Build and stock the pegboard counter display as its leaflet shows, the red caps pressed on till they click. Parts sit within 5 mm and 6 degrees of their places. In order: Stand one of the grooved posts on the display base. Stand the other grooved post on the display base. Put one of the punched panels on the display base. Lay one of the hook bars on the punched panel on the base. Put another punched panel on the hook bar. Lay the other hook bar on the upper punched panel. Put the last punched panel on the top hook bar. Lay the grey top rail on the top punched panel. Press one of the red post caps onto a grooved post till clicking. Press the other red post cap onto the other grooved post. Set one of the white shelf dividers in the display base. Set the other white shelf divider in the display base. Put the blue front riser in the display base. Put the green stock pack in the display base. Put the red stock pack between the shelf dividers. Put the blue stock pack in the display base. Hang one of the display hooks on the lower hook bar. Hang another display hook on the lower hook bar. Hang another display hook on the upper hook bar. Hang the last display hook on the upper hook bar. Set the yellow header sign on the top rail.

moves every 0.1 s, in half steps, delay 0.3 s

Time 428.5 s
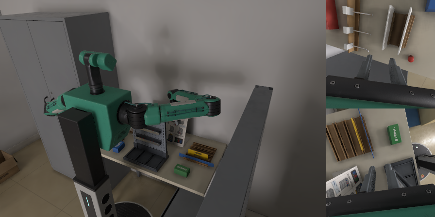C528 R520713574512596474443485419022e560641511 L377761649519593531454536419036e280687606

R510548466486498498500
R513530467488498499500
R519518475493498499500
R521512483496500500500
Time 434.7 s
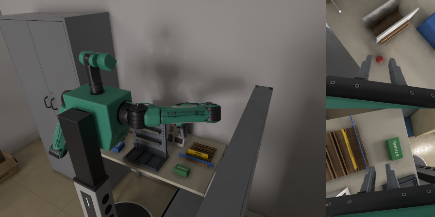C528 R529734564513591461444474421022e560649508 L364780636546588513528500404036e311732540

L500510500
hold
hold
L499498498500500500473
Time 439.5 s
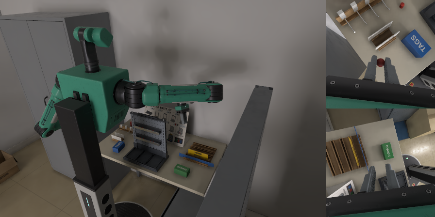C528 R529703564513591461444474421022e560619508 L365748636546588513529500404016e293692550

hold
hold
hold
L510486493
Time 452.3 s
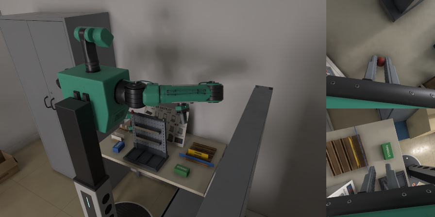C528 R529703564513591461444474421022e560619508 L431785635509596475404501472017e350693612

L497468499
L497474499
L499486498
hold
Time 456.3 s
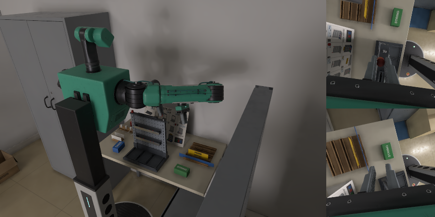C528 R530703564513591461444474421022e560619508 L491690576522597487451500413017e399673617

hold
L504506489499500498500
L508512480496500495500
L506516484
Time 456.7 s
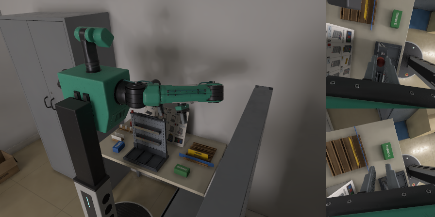C528 R529703564513591461444474421022e560619508 L492689575523597487451500413017e401673616

L499516494
L497514499
L497512499
L497510499
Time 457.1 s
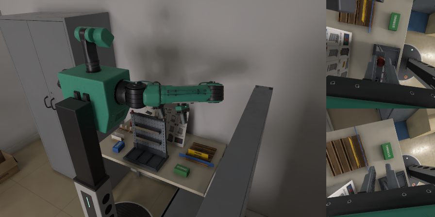C528 R530703564513591461444474421022e560619508 L493692572524596486452499413017e401674614

L497510499
hold
hold
hold
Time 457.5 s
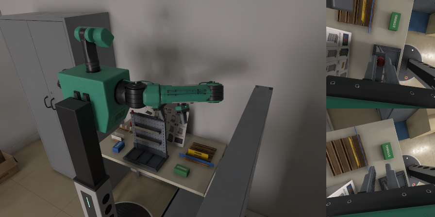C528 R529703564513591461444474421022e560619508 L494695573524596486452499413017e400675614

L496502500
L496508497
L496512497
L497510499
L496514500
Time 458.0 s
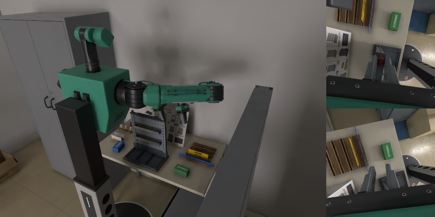C528 R529703564513591461444474421022e560619508 L494696573524596486451499413017e399676614

L496518500
L496520502
hold
L496512502
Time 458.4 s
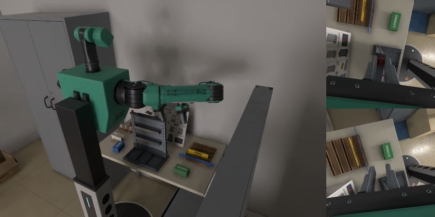C528 R529703564513591461444474421022e560619508 L494697572525596485451499413017e399676614

L496504500
L497500499
L497496499
hold
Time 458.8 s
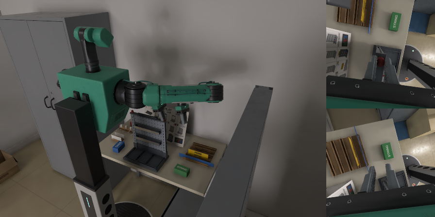C528 R529703564513591461444474421022e560619508 L493697572525596485451500413017e399677614

hold
L495496498500500500513
hold
hold
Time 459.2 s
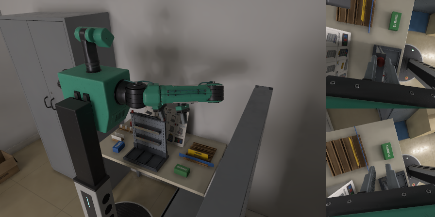C528 R530703564513591461444474421022e560619508 L494697573524596485452499413017e399676614

hold
hold
hold
L497490499
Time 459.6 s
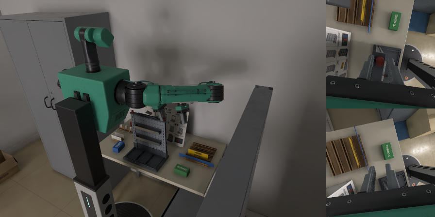C528 R529703564513591461444474421022e560619508 L493697572524596485452499413030e399676614

L497474499
L495464498500496500500
L490466494499490498500
L479474488497482499500
L465486482495474498500
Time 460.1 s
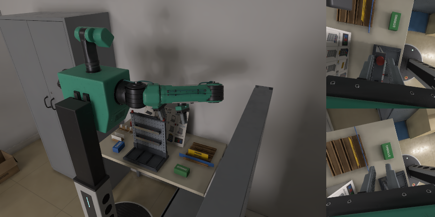C528 R529703564513591461444474421022e560619508 L494694573524596485452499413030e400675614

L453498476495470498500
L443508474493466499500e462524500
L438518477491466500492e453520509
L435524480491466500500e447530501
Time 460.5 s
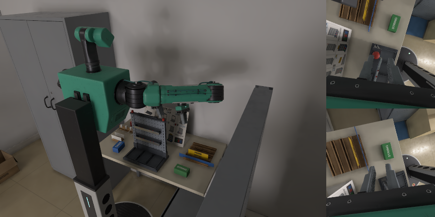C528 R530703564513591461444474421022e560619508 L490689570527595487463497407030e399677613

L430528483490464503500
L425528487491464504500
L420532494491466504500
L413538504491466504500
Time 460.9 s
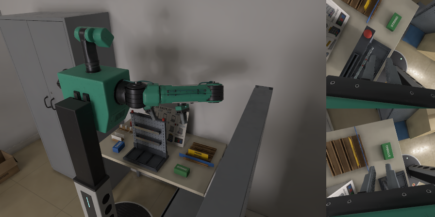C528 R529703564513591461444474421022e560619508 L477693565531594488489492401022e389683613

L408540516492466506500
L407540527494468505500
L407540538496468506500
L410540543496468506500
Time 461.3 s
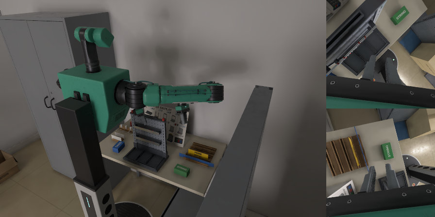C528 R530703564513591461444474421022e560619508 L463699564531595490512485402022e371693609

L414538548498468505500
L420536551499466507500
L428534554501464506500
L437530553501464506500
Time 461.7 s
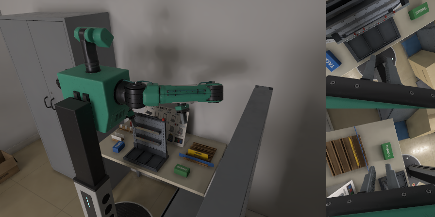C528 R529703564513591461444474421022e560619508 L440709573529596493540482410022e346696607

L444526549501464506500
L451524546503464505500
L456522543503464505500
L460520541503464505500
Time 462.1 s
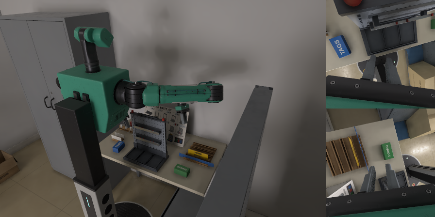C528 R529703564513591461444474421022e560619508 L425717584525597500563484424022e325693605

L464518540503464505500
L467516538503466505500
L468514535503466505500e484494494
L472514534503464505500e488496494
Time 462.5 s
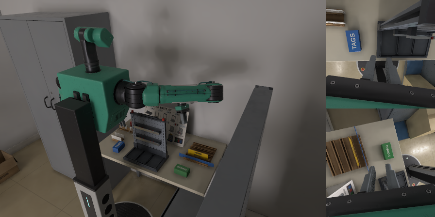C528 R529703564513591461444474421022e560619508 L415722594520598507582488444022e315691602

L474514533503464505500
L474514530503464505500
L476514529502464504500
L476514529502464504500
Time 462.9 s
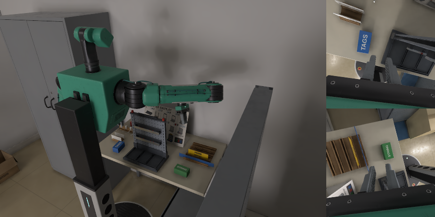C528 R529703564513591461444474421022e560619508 L409725602514598512593491465022e310690600

L478514528504464505500
L478514528504464505500
L479516526502466504500
L480516527502464504500
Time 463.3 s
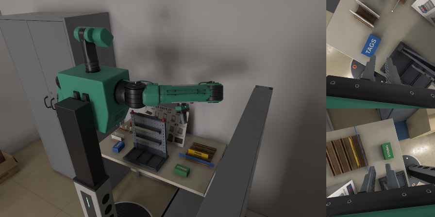C528 R529703564513591461444474421022e560619508 L403729610505599516600495495022e309691597

L480516527504464503500
L481518525504464503500e507506492
L483518524504464503500
L483520524504464503500
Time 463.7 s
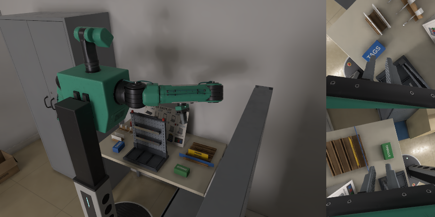C528 R529703564513591461444474421022e560619508 L399733616497598518597498523022e309693593

L481524525504464503500
L481526525502466504500
L482528522502466504500
L483532524504464503500
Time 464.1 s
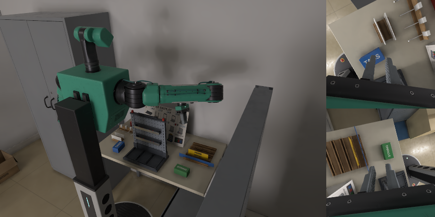C528 R529703564513591461444474421022e560619508 L395737622490598518587500549022e311695591

L483540524504464503500
L483548524504464503500
L481558520503468501500e514512489
L482570518503472501500e513510489
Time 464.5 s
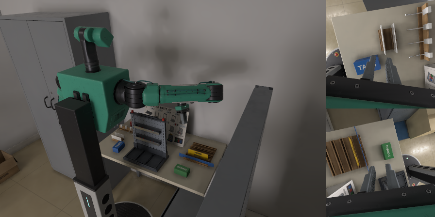C528 R529703564513591461444474421022e560619508 L392744628483597516571501570022e314698587

L485566514503480501500
L490548507502490499500
L495528503502496499500
L497512499
